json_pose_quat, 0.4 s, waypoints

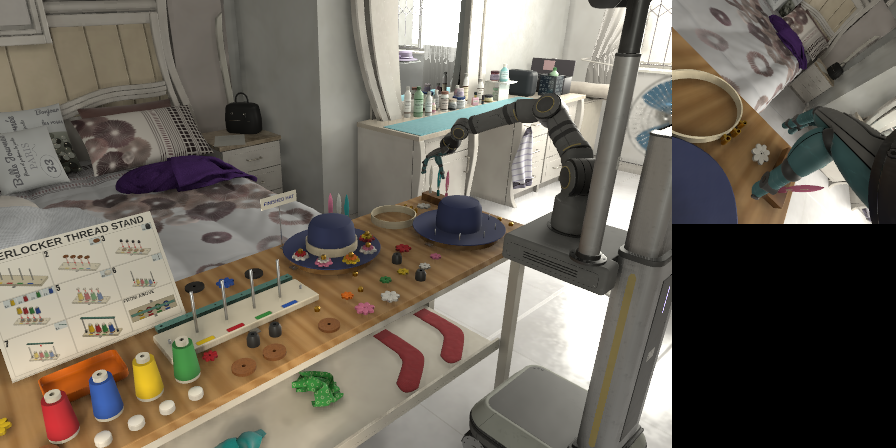R 644 -46 170, 0 0 -100, 100 0 0, 81, tips 13 -9 104, 20 86 105, 5 87 105. Base. Camera -565 1409 784, 71 -57 -40, -63 -77 -2
{"arm": {"position": [0.644, -0.046, 0.170], "rotation": [0.003, -0.706, -0.708, 0.000], "gripper": 0.081, "thumb": [0.013, -0.009, 0.104], "index": [0.020, 0.086, 0.105], "middle": [0.005, 0.087, 0.105]}, "base": [0.000, 0.000, 0.000]}

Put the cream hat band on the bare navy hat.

{"arm": {"position": [0.705, 0.007, 0.078], "rotation": [-0.001, -0.706, -0.708, -0.001], "index": [0.020, 0.087, 0.105], "middle": [0.005, 0.087, 0.106]}}
